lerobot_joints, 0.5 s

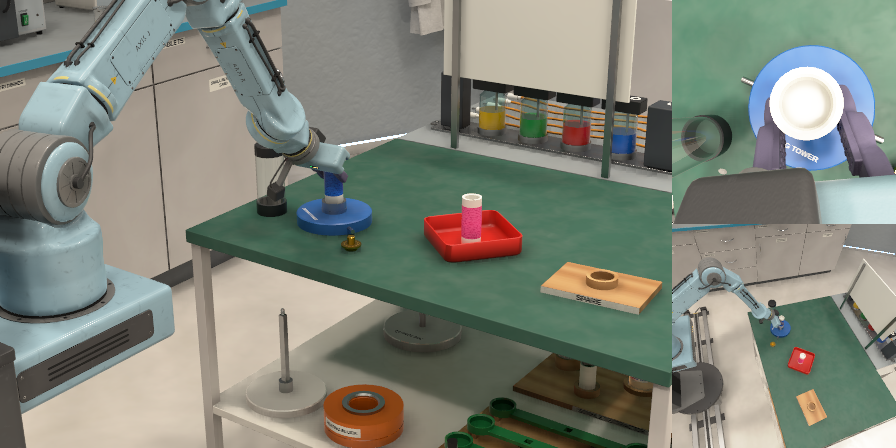R joints -12 53 -11 100 -6 -21 24, 722 46 95, 71 3 -71, 5 -100 1, 32. Torso joints 556. Base. Camera -799 -1170 762, 73 57 -37, 61 -79 -2
{"j1.pos": -11.7, "j2.pos": 53.3, "j3.pos": -10.5, "j4.pos": 100.3, "j5.pos": -6.4, "j6.pos": -21.4, "j7.pos": 24.1, "grip.pos": 45, "t1.pos": 555.7, "forward.pos": 0.0, "left.pos": 0.0, "turn_left.pos": 0.0}

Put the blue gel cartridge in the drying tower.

{"j1.pos": -11.8, "j2.pos": 54.8, "j3.pos": -10.7, "j4.pos": 100.0, "j5.pos": -5.6, "j6.pos": -22.8, "j7.pos": 24.3, "grip.pos": 0, "t1.pos": 555.6, "forward.pos": 0.0, "left.pos": -0.1, "turn_left.pos": 0.0}
